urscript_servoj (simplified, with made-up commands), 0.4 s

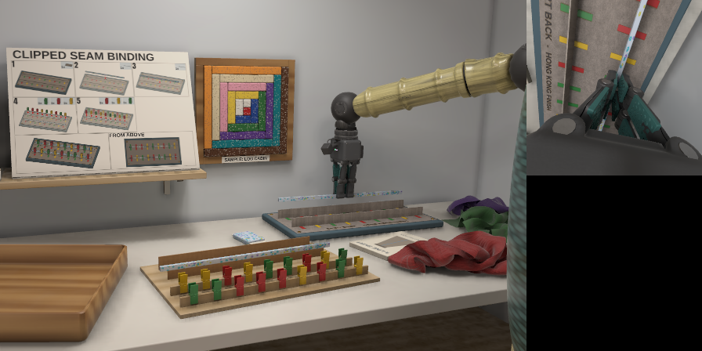R joints 99 26 63 60 110 75 -55, 969 -221 864, -1 1 -100, 100 -10 -1, 5. Torso joints 602. Base. Camera -306 699 1200, 87 -46 -19, -46 -89 2
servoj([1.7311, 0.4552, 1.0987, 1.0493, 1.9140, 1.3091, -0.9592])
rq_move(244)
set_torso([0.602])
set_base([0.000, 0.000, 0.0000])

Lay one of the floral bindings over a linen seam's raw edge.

servoj([1.7161, 0.4543, 1.0941, 1.0366, 1.9060, 1.2946, -0.9685])
rq_move(255)
set_base([0.000, 0.000, -0.0002])
